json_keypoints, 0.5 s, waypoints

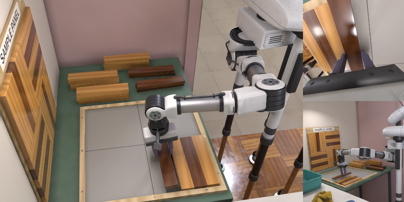R 659 269 60, -14 2 -99, 98 -12 -14, 44. Base. Camera 904 984 977, -20 -72 -67, -96 27 0
{"arm": {"points": [675.4, 266.8, 179.0, 627.0, 272.6, 64.7, 690.3, 265.1, 55.6]}, "base": [0.0, 0.0, 0.000]}

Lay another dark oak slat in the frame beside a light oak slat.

{"arm": {"points": [666.9, 267.5, 159.4, 623.8, 272.1, 44.1, 678.4, 266.1, 36.8]}, "base": [0.0, -0.1, 0.000]}
